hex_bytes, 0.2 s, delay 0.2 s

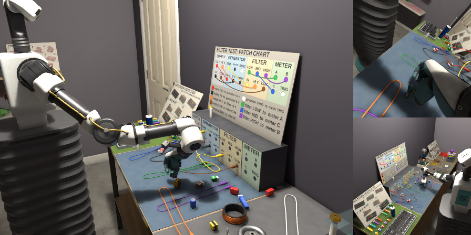R -50 585 983, -18 98 -12, -46 2 89, 10, tips 18 29 106, 17 65 107, 6 43 74, -10 40 66, -22 40 59. Base. Camera 637, -1 32 95, 100 3 0

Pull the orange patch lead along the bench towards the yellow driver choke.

7FE8008147F780A801E4B800800800800800800800800800800800800800800800800800800
